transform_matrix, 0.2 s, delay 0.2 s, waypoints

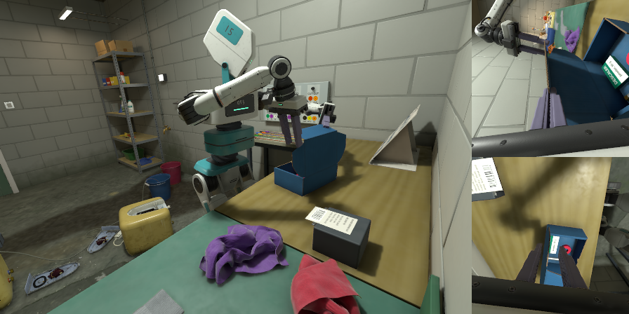R 543 -119 234, 1 31 -95, -99 12 2, 36. L 534 132 240, 45 -88 -16, -28 3 -96, 2. Base. Camera 959 -747 437, -72 61 -32, 66 75 -6
right matrix: -0.120 -0.993 0.014 0.543 -0.943 0.118 0.310 -0.119 -0.310 0.024 -0.950 0.234; gripper: 0.036
left matrix: -0.847 -0.278 0.453 0.534 -0.479 0.030 -0.877 0.132 0.230 -0.960 -0.159 0.240; gripper: 0.002
base: 0.000 0.000 0.000

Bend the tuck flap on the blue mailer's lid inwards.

right matrix: -0.112 -0.994 0.011 0.543 -0.944 0.109 0.310 -0.119 -0.310 0.024 -0.951 0.233
left matrix: -0.880 0.005 0.474 0.534 -0.474 0.001 -0.880 0.132 -0.005 -1.000 0.001 0.226; gripper: 0.000
